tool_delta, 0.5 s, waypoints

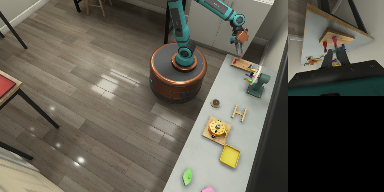R 681 1069 1029, 18 69 -70, 97 0 25, 24. Base. Camera 1952, -3 85 52, 100 3 0

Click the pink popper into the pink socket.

R518500544500500500500 B500500500
